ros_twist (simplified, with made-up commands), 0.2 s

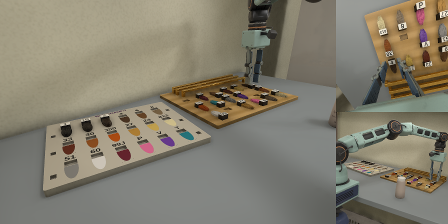R 595 -373 54, -5 0 -100, 12 99 0, 36. Base. Camera 156 405 275, 73 -56 -40, -62 -78 -4

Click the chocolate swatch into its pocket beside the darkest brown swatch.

twist: {linear: {x: -0.002, y: -0.004, z: -0.031}, angular: {x: 0.00, y: 0.00, z: 0.00}}
gripper: {position: 0.036}
cmd_vel: {linear: {x: 0.000, y: 0.000}, angular: {z: 0.00}}
